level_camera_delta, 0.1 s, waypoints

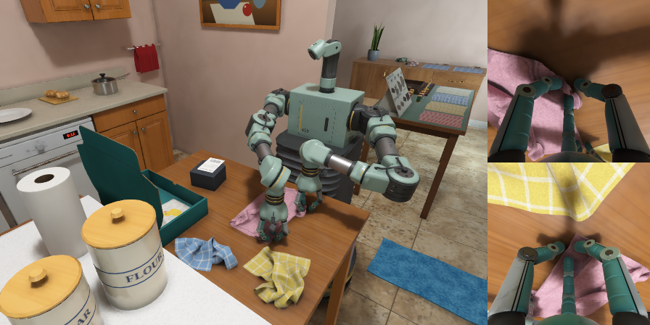R 88 693 714, 0 100 0, -79 0 61, 20, tips 0 -16 147, 16 9 146, -17 9 146. L 228 693 867, 0 100 0, 92 0 -39, 24, tips 0 19 147, 18 -11 146, -18 -11 146. Base. Camera 710, -1 50 87, 100 1 0

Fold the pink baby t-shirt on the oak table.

R500500500500501500481t500511500i492495500m508496500 L501502500500500499482t500489500i491505500m507504500 B500500500
